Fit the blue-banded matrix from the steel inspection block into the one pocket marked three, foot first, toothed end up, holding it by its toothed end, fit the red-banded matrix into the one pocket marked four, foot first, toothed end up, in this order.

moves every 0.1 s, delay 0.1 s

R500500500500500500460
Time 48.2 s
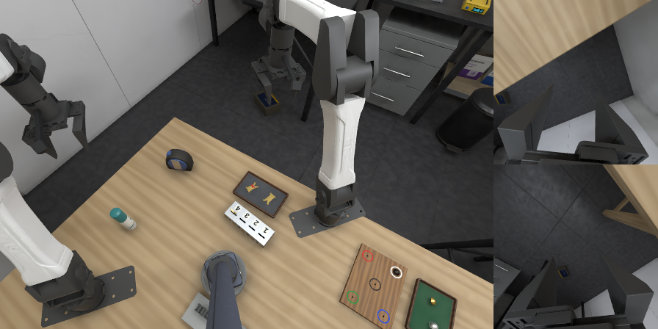C558 R524631388500600496405499469075 L384633341501600499405501468075

R496499493501499501460
R490497482502497502460
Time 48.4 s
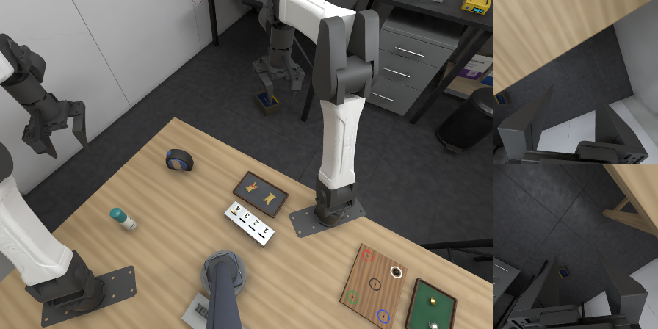C558 R523631388500600497405499468056 L384633341501600499405501468075

R484497467503494504475
R478497453505491505500
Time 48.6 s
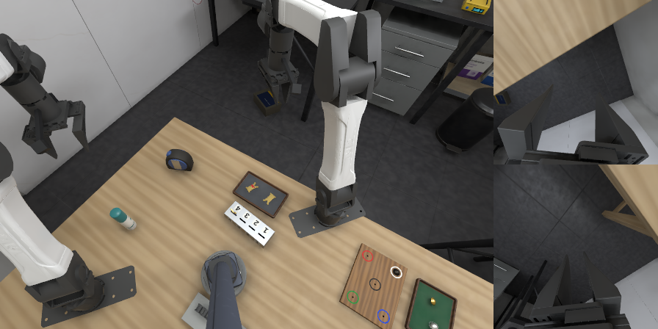C558 R521631383499600497406498465020 L384633341501600499405501468075

R475500444505489505500
R475502440505489505500
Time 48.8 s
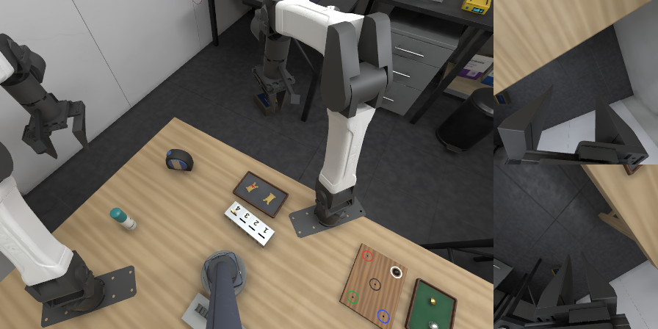C558 R518631376497600500408497460020 L384633341501600499405501468075

R477505441505489504500
R479506442506490504500
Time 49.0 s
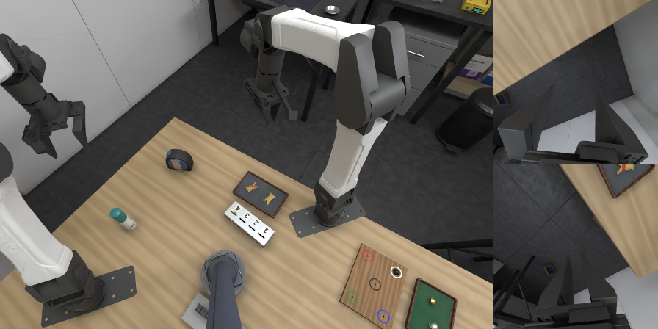C558 R512632362493600503413496451020 L384633341501600499405501468075

R479506442506490503500
R479505441506489503500
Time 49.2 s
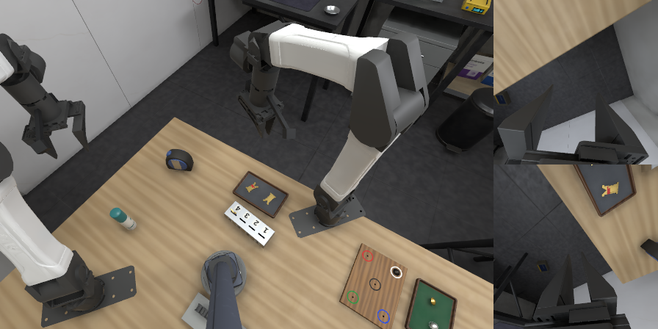C558 R508633351491599506416496445020 L384633341501600499405501468075

R478506440506489503500
R478508441506489503500
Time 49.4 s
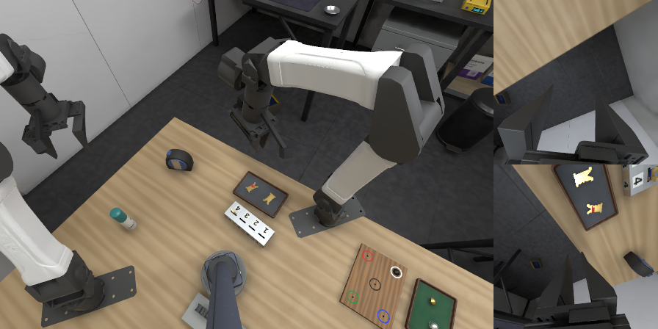C558 R504634343489599508420496440020 L384633341501600499405501468075

R478509441506490503500
R479510441506490503500
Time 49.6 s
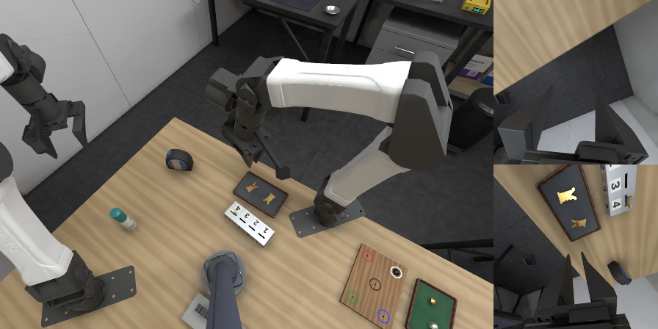C558 R500635332486598511425496434020 L384633341501600499405501468075

R482511445506490502500
R485513452506491501500
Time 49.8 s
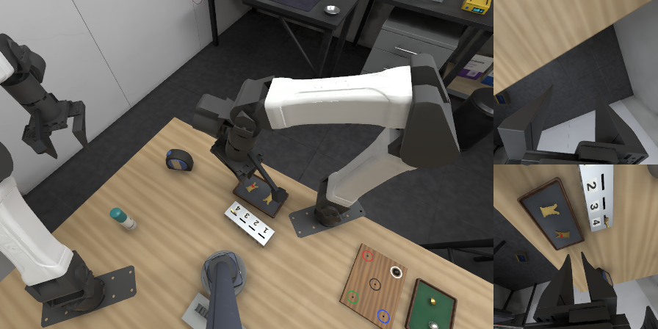C558 R495637321483598513429497429020 L384633341501600499405501468075

R489514463505493500500
R492515476503495499500
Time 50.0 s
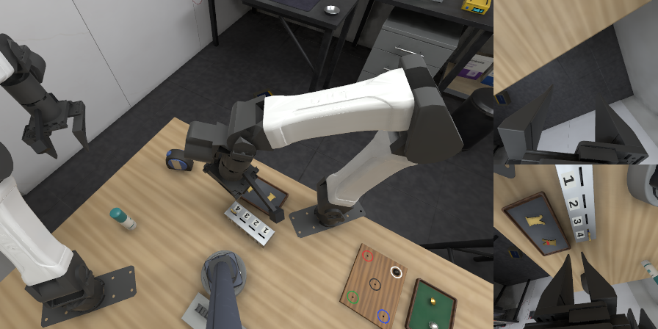C558 R492638312481597516434499425020 L384633341501600499405501468075

R496513487
R499508494502499499500
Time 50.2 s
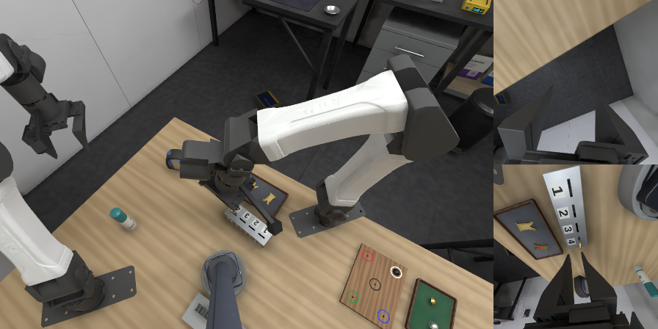C558 R491641308480597516436500423020 L384633341501600499405501468075

hold
hold
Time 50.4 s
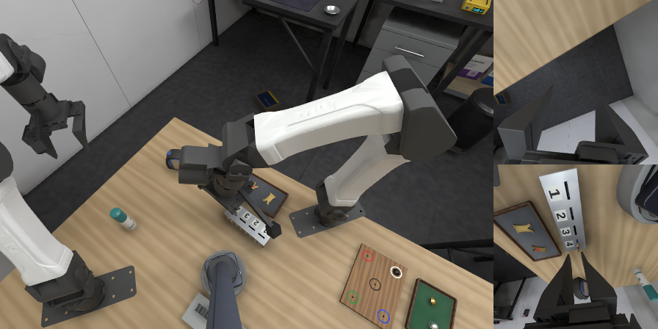C558 R491641307480597517436501423020 L384633341501600499405501468075

R501504500500501499500
R499508500498503499500
R498512500497504499500
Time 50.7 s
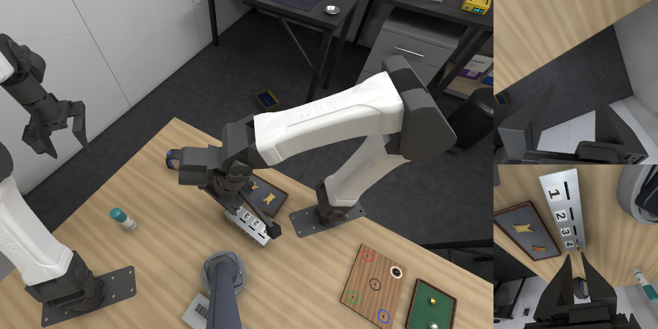C558 R491641307480597517436501423020 L384633341501600499405501468075

R498517499497504500500
R498519500
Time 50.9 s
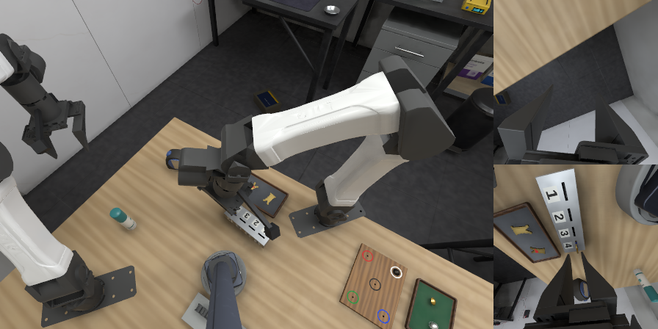C558 R490644307481597515435499424020 L384633341501600499405501468075

R499518500
R500516500499502499500
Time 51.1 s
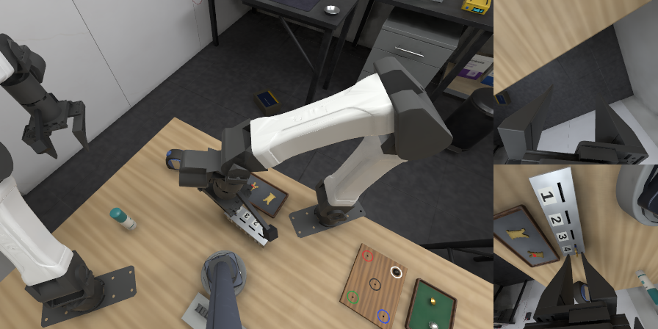C558 R490647307481597515434498425020 L384633341501600499405501468075

hold
R501507500
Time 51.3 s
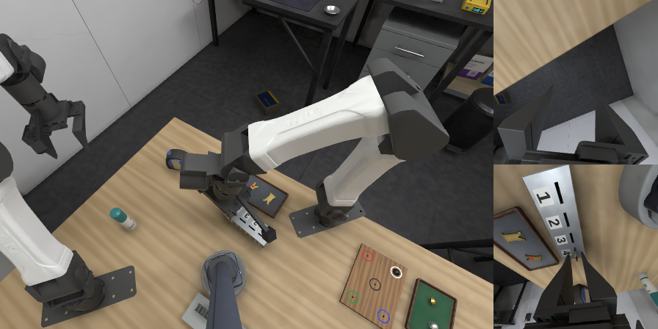C558 R489648307481597515434498425020 L384633341501600499405501468075

hold
hold
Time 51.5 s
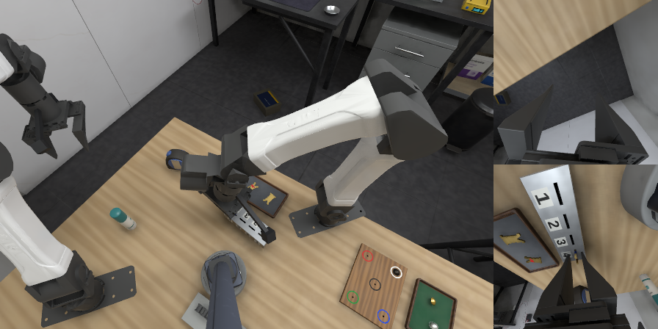C558 R489649307481597515433498426020 L384633341501600499405501468075

R502504499499501499480
hold
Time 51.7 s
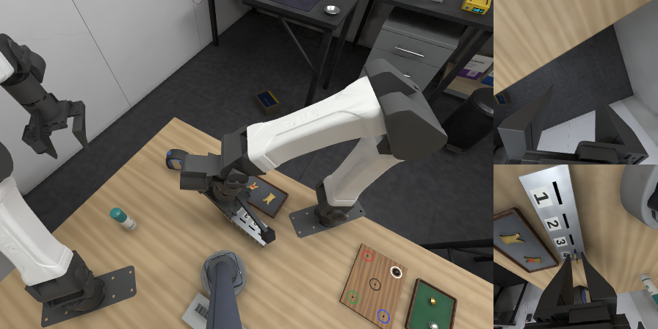C558 R489649307481597515433498426020 L384633341501600499405501468075

hold
hold
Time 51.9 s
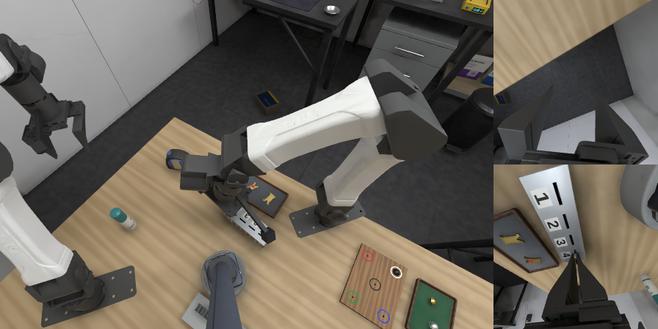C558 R489649307481597515433498426003 L384633341501600499405501468075

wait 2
R500495500499501500500
R498487501499501502500
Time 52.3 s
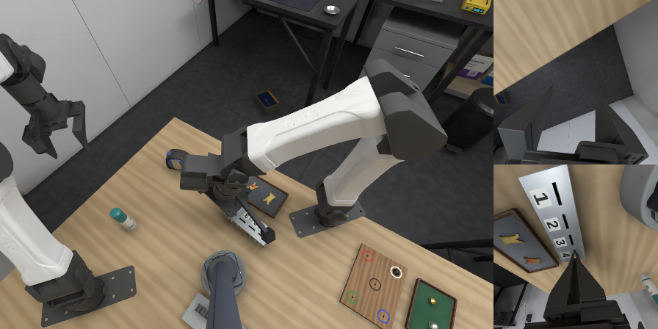C558 R489649307481597515433498426003 L384633341501600499405501468075

R498480500
R499477499
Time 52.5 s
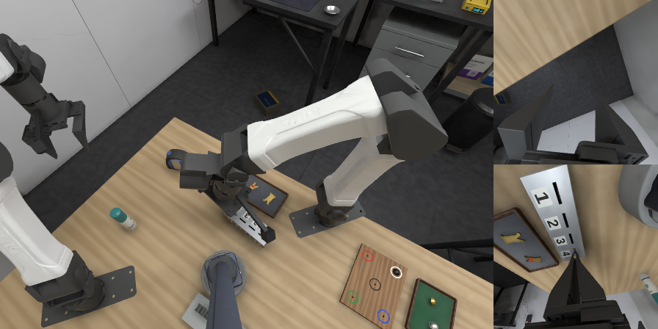C558 R489648307481597514433498426003 L384633341501600499405501468075

R503481494499500506500
R508487489498499511500
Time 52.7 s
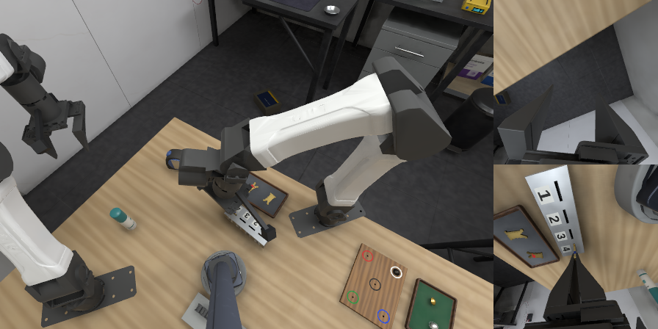C558 R489644307480597514433497426003 L384633341501600499405501468075

R513494486497498514500
R515500486497498513500
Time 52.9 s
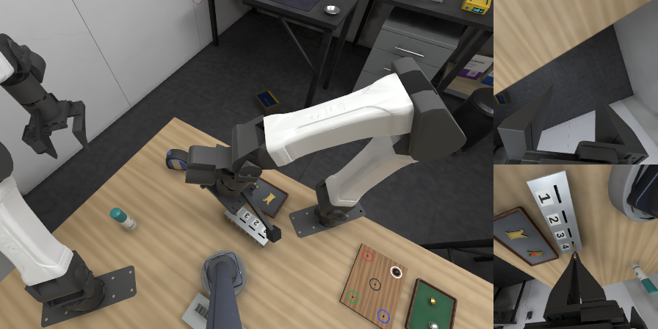C558 R491642305472595513434491425003 L384633341501600499405501468075

R513504490497499510500
R508505493497499508500
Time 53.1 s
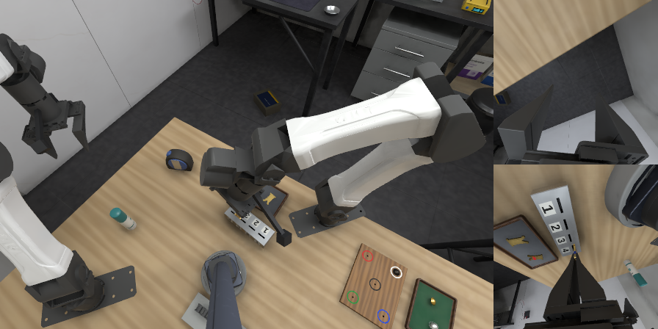C558 R493642303464593511436484425003 L384633341501600499405501468075

R504504496
R501502497499500503500
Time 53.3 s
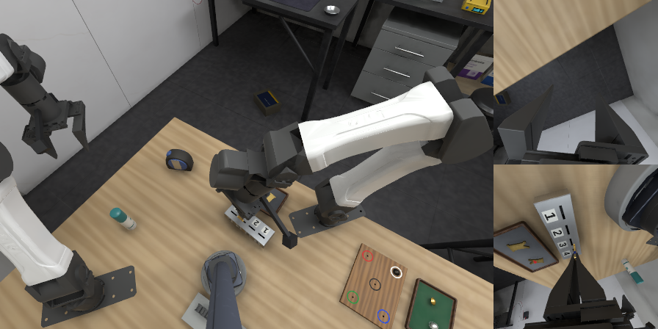C558 R495643302460591510437481425003 L384633341501600499405501468075

hold
hold
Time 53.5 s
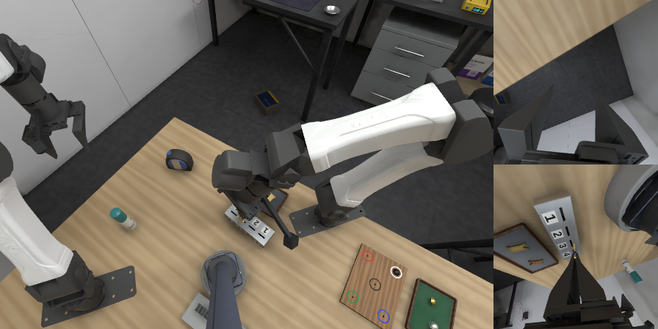C558 R495643302459591510437480425003 L384633341501600499405501468075

R500507502500502500500
R500511505501503500500
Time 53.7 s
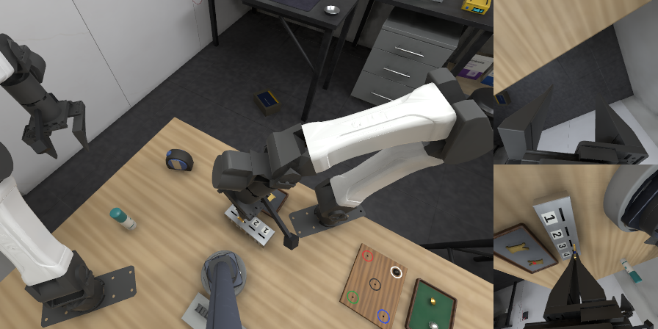C558 R495643302459591510437480425003 L384633341501600499405501468075

R501511505
R502507504501502501500
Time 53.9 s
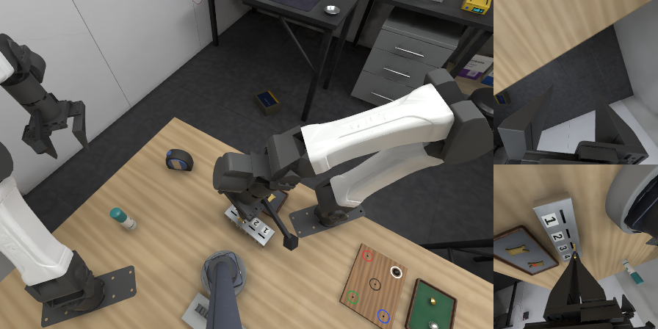C558 R495645303459591511436480425003 L384633341501600499405501468075

hold
hold
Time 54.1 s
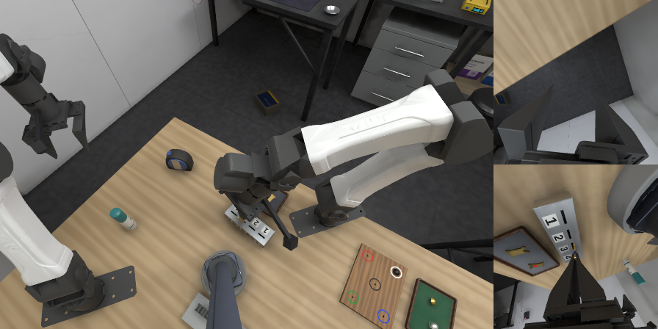C558 R495645303458590511436480426003 L384633341501600499405501468075

R508506505502501498500
R513507507503501496500
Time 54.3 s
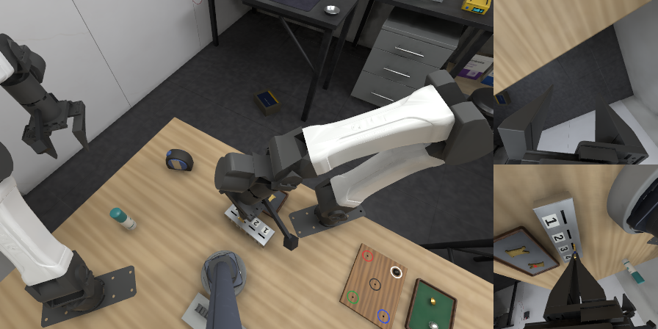C558 R495645303458590511436479426003 L384633341501600499405501468075

R515508507504501494500
R514508505505502492500
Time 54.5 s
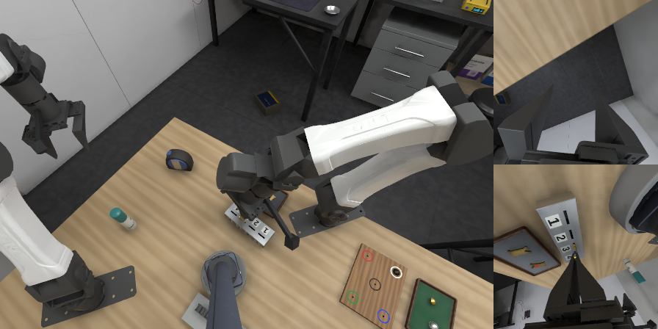C558 R496645303458590512436480426003 L384633341501600499405501468075

R516508502507501489500
R519508500508500486500
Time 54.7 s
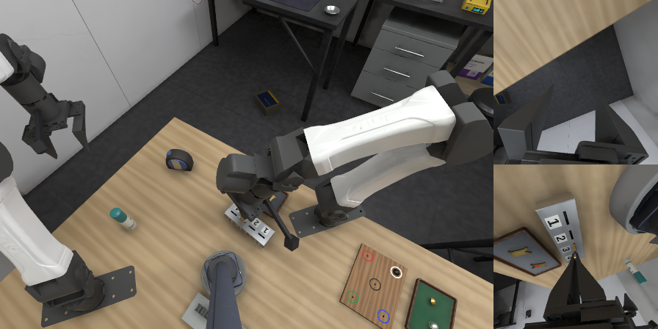C558 R496645303459590513435481426003 L384633341501600499405501468075

R519508497507499484500
R518509495505499484500
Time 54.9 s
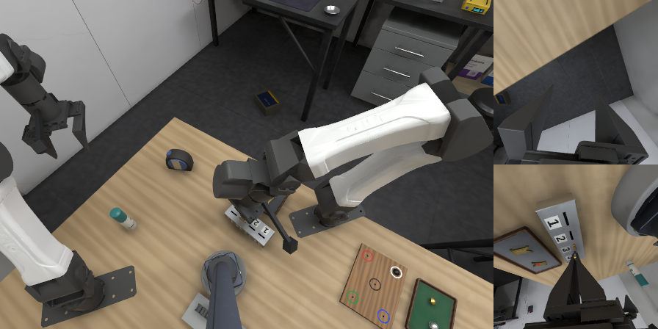C558 R496646302464591518434488425003 L384633341501600499405501468075

R514509496501499485500
R510509497497499487500
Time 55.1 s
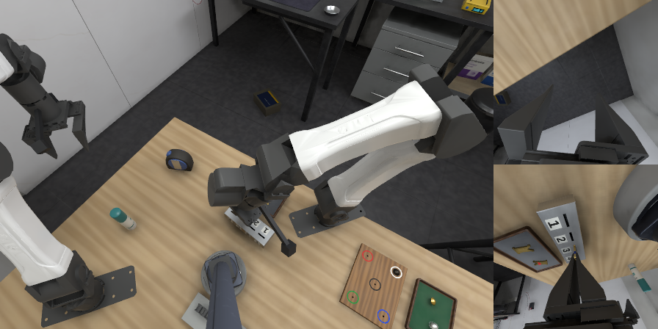C558 R496646302467592520434492425003 L384633341501600499405501468075

R506509498496499489500
R503509499496498491500
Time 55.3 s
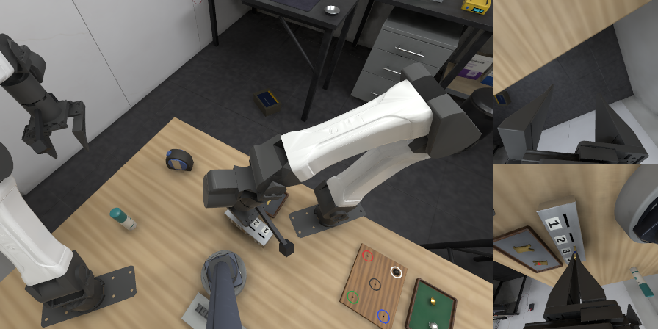C558 R496647302471594519434495425003 L384633341501600499405501468075

R500509500496501492500
R498509500496503493500
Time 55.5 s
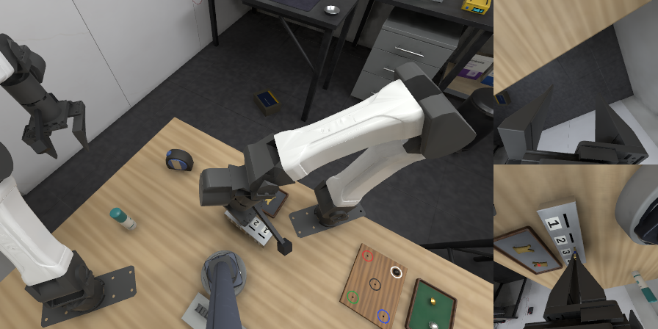C558 R495647302474595517434496425003 L384633341501600499405501468075

R501511501497501494500
R504512501498499495500
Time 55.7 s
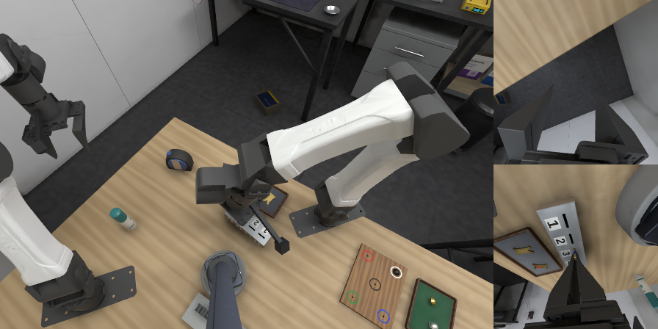C558 R495648302478596516433497426003 L384633341501600499405501468075

R504509501499499496500
hold
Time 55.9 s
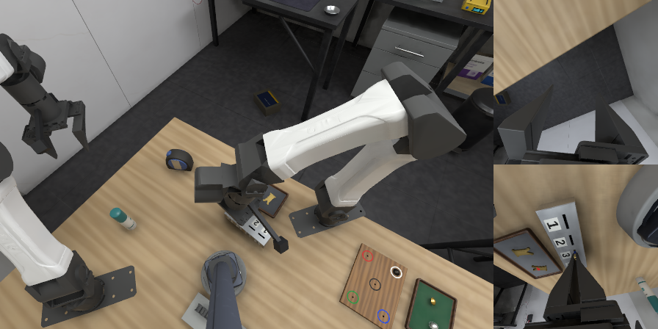C558 R495649303479597515433497426003 L384633341501600499405501468075

hold
R503506501500500498527
R502505502
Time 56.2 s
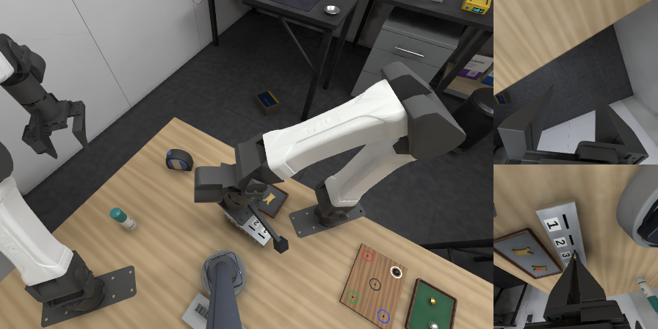C558 R495649303479597515433497426003 L384633341501600499405501468075

hold
hold
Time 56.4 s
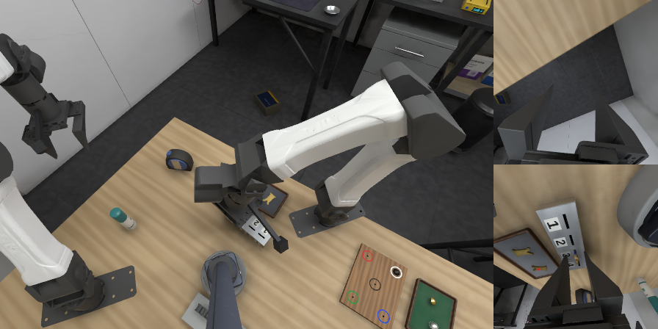C558 R495649303480597515433497426030 L384633341501600499405501468075

hold
R501502501
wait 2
R499495501500500500500
R498488502499500501500
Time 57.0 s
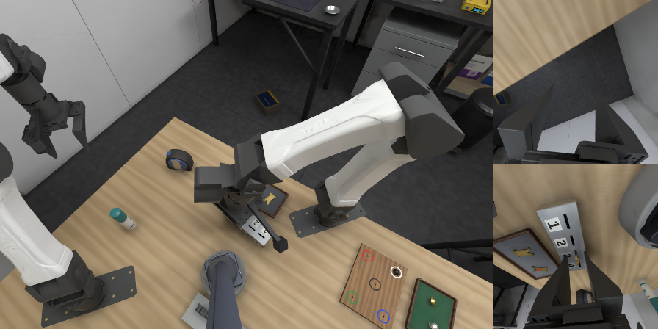C558 R495650303480597515433498426029 L384633341501600499405501468075

R498482502
R495478501499498503500
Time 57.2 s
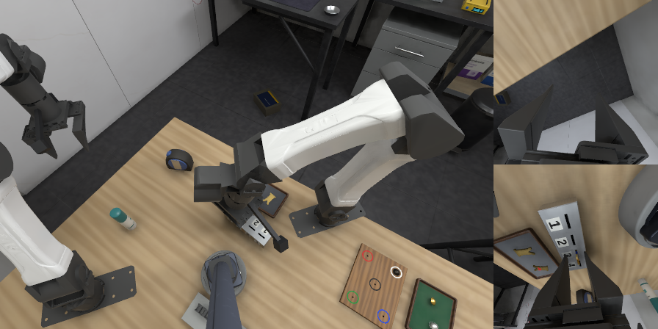C558 R496648303481597514433498426030 L384633341501600499405501468075

R487478502499491505500
R479479504498483507500
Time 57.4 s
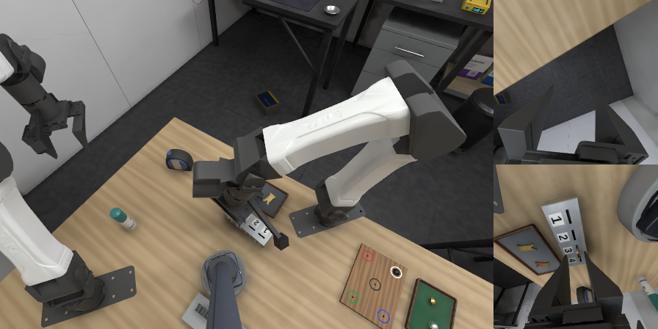C558 R495645304480597514434497425030 L384633341501600499405501468075

R474476509497476510500
R473473514497472513500
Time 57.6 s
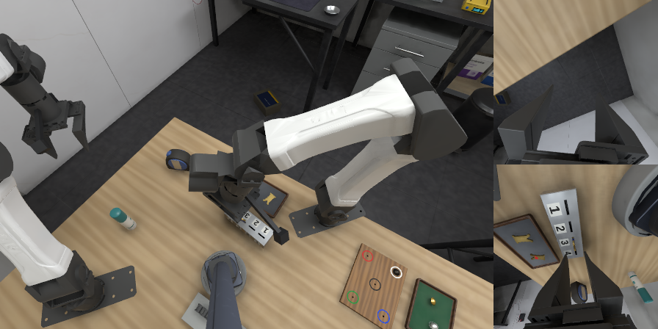C558 R492642304476596511441495420030 L384633341501600499405501468075

R478473523498470516500
R486476530499469517500
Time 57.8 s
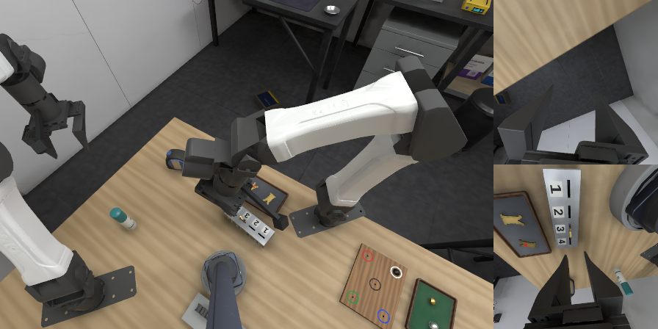C558 R487637307467594502461488409030 L384633341501600499405501468075

R499485534500470517500
R510495534501471516500
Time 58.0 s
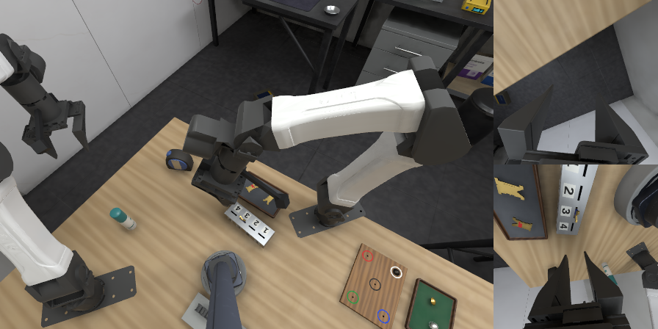C558 R486634313458591494481485403030 L384633341501600499405501468075

R520505531501472516500
R525512527501473516500
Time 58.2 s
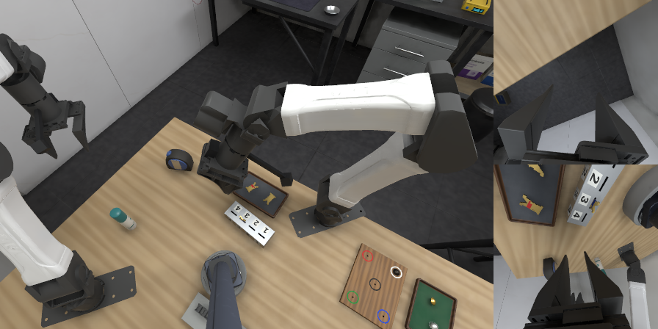C558 R488633320451586486500484401030 L384633341501600499405501468075

R528517521501474518500
R529520515501475519500
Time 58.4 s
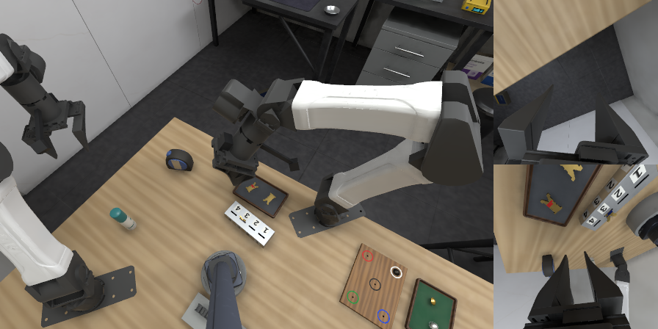C558 R491635324447583480514485402030 L384633341501600499405501468075

R527522509501478517500
R522522503500482515500
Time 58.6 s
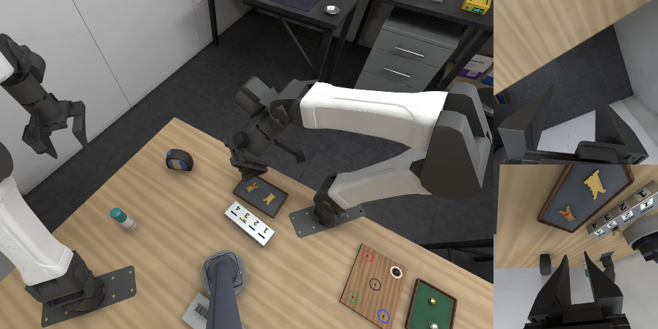C558 R498640328441575470535490407030 L384633341501600499405501468075

R516519500500487512500
R511514496499491509500
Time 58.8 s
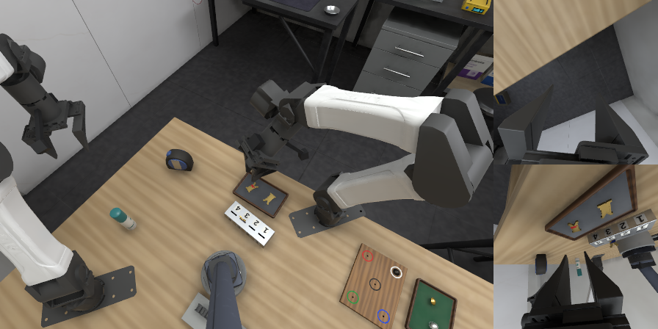C558 R501642329439571466544495410030 L384633341501600499405501468075

R506508496498495505500
hold
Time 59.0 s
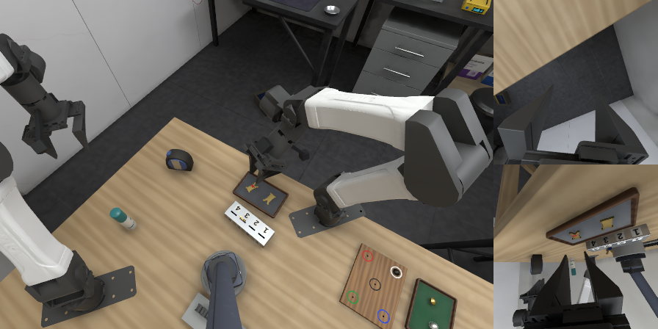C558 R503645329436567462551499414030 L384633341501600499405501468075

hold
hold
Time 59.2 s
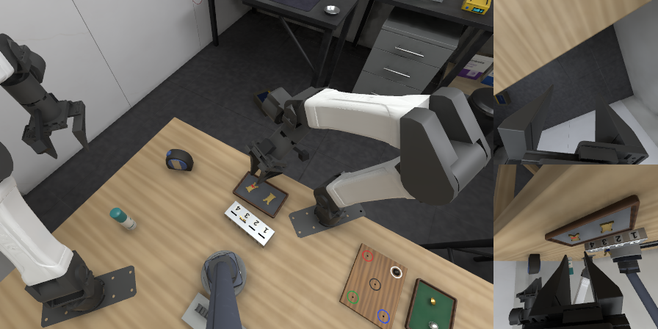C558 R503646329436566461552499414030 L384633341501600499405501468075

R499506495498501501500
R496511493498502502500
